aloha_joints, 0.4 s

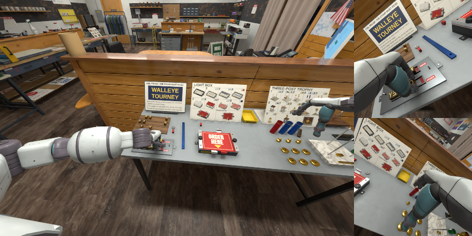R joints 25 73 -1 106 67 -72 17, 620 -559 292, 0 0 -100, 100 0 0, 119, tips 21 -14 152, 30 130 154, 6 130 155. L joints 63 58 -81 124 24 -70 77, 563 191 39, 0 0 -100, -100 -3 0, 8, tips 22 -38 153, 23 -77 155, 9 -56 79. Torso joints 550. Base. Head 7 42. Camera 136 10 687, 74 9 -67, 12 -99 0
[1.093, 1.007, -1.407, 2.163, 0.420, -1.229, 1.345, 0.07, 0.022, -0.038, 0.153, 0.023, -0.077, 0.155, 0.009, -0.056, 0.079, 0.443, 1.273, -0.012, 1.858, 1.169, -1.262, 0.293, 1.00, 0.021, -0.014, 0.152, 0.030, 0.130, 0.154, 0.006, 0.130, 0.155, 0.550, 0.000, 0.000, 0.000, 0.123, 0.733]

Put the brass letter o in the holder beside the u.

[1.090, 1.011, -1.407, 2.161, 0.418, -1.222, 1.345, 0.00, 0.025, -0.053, 0.149, 0.026, -0.062, 0.150, 0.009, -0.055, 0.079, 0.443, 1.273, -0.012, 1.859, 1.169, -1.262, 0.293, 1.00, 0.021, -0.014, 0.152, 0.030, 0.130, 0.154, 0.006, 0.130, 0.155, 0.550, 0.000, 0.000, 0.000, 0.122, 0.733]
